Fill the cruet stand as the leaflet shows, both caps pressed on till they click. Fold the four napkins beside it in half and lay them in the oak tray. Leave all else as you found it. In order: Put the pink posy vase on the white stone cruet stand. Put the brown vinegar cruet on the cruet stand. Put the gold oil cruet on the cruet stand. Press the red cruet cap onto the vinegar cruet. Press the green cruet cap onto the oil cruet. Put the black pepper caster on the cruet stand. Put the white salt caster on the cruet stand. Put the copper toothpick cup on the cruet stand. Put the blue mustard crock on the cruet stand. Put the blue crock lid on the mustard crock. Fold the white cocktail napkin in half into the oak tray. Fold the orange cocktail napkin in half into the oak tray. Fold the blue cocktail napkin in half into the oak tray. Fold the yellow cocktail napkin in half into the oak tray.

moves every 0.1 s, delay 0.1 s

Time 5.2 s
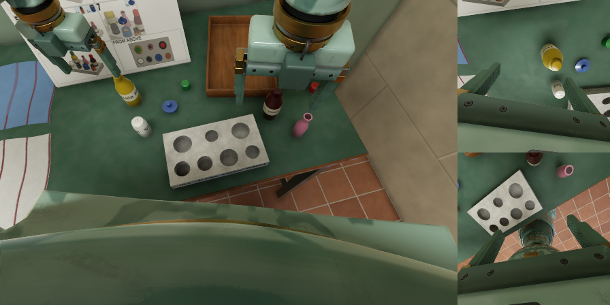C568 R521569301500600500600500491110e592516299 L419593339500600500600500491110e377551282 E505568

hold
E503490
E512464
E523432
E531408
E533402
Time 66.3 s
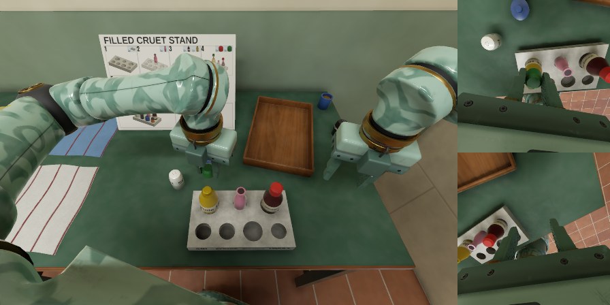C552 R560589303499600500594501467055e617530260 L488595308500600501595501468026e420559320 E519552

L499506490
L500505496
L500503499
hold
hold
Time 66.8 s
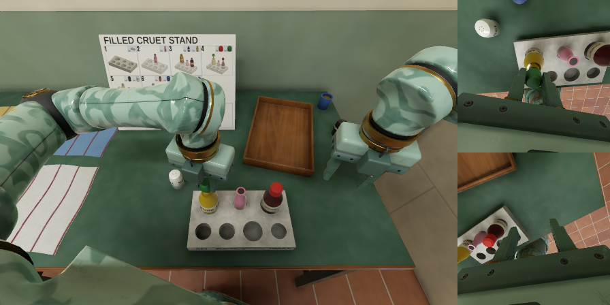C552 R560589303499600500594501467055e617530260 L488598304499600500595501468026e420561320 E519552

L500500500
L500502500
L500504500
L500505499
L500505499
L500505499
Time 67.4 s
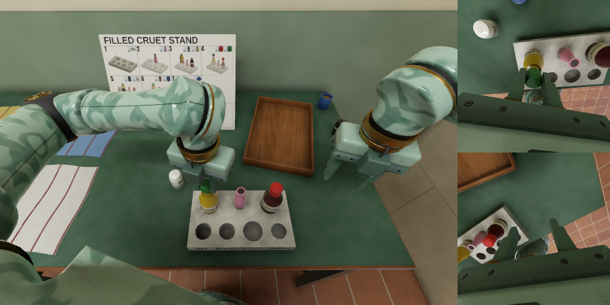C552 R560589303499600500594501467055e617530260 L488599304499600500595501468026e420562319 E519552

L500505499
L499505500
L500505500
L500505500
L500504499
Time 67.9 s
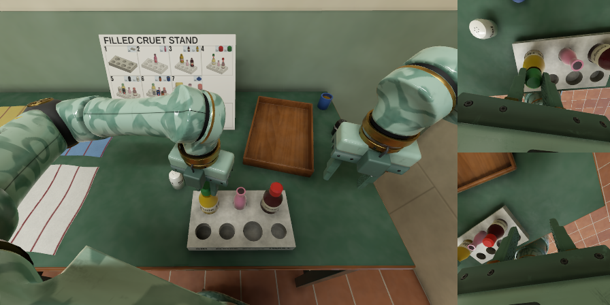C552 R560589303499600500594501467055e617530260 L488603304499600500595501468026e419565318 E519552

L500502499
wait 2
L500501500
L499503500
L499504500
L500505500
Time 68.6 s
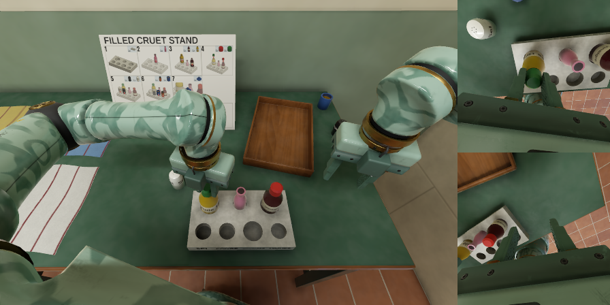C552 R560589303499600500594501467055e617530260 L488604304500600500595500468026e419566317 E519552

L500506500
L499507499
L499508499
L499509500
L499509500499500500500
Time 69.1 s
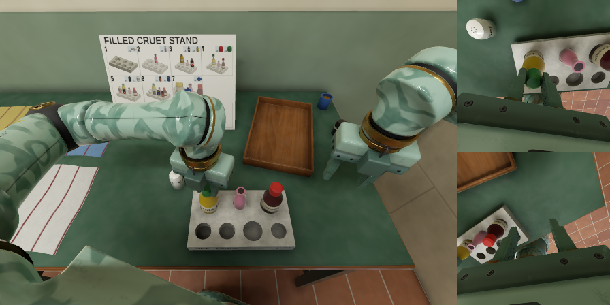C551 R560589303499600500594501467055e617530260 L488604305500600501595500468026e419566318 E519552

hold
hold
L499507499
L499506499
L499504499
L499502499e500505498
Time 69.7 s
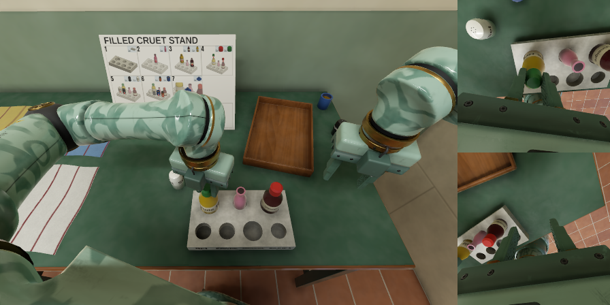C552 R560589303499600500594501467055e617530260 L488604304500600500595500468026e419566317 E519552

L500500500
L500499499
L499497499
L499495499
L500496500
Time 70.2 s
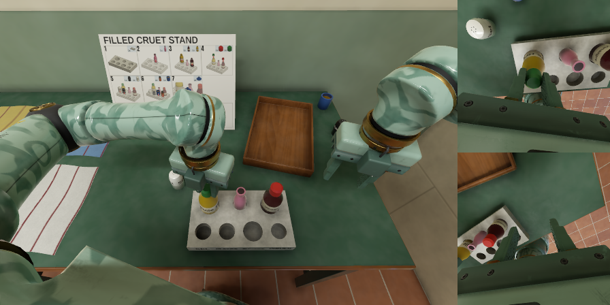C552 R560589303499600500594501467055e617529259 L487603304500600500595500468026e419566317 E519552

hold
hold
L500500499
L500501499
hold
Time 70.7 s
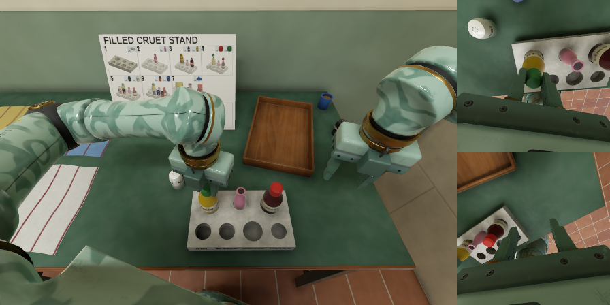C552 R560589303499600500594501467055e617530259 L488603304500600500595500468026e419566317 E519552

L500501500
L500501500
L500501500
hold
hold
L500500499500500500526
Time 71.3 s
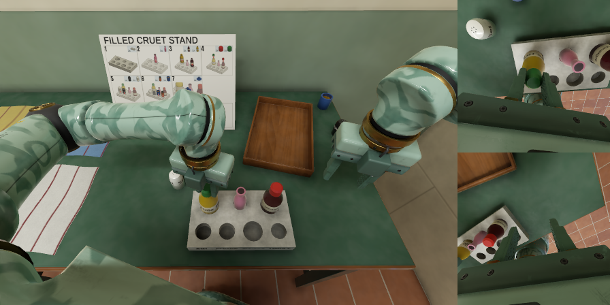C552 R560589303499600500594501467055e617530260 L488604304500600500595500468026e419567317 E519552

hold
hold
hold
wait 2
R510501501500502499500 L500495500
R521503502500503499500 L499490500
